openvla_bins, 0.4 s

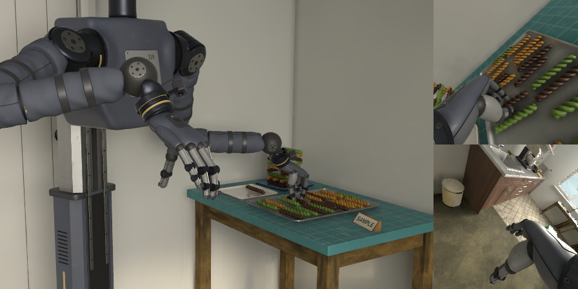R -52 75 1122, 0 99 16, 82 10 -56, 96, tips 15 -12 123, 21 106 124, 4 106 125, -13 107 122, -28 104 102. L 276 182 2104, 0 99 16, -87 8 -48, 4, tips 15 -33 125, 16 -60 126, 6 -44 74, -10 -40 66, -21 -39 60. Base. Camera 541, 0 -99 -16

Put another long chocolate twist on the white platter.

128 128 128 128 128 128 255 128 128 128 128 128 128 128 128 128 128 128 128 128 128 128 118 106 132 128 126 128 0 129 122 125 129 133 125 128 128 126 128 128 126 129 128 125 128 128 128
